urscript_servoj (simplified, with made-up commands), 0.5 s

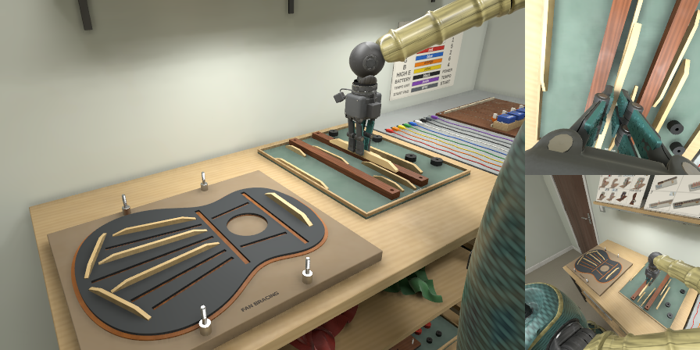R joints 145 50 29 119 -67 -65 56, 628 -321 81, 0 0 -100, -18 -98 0, 9. Torso joints 492. Base. Camera 63 554 501, 66 -60 -45, -68 -73 -2
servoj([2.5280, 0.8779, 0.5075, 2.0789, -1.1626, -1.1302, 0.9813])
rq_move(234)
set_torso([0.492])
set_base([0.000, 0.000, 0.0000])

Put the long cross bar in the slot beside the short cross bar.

servoj([2.4695, 0.6964, 0.6299, 2.1047, -1.0803, -1.0664, 1.1367])
rq_move(254)
set_base([0.000, 0.000, -0.0003])
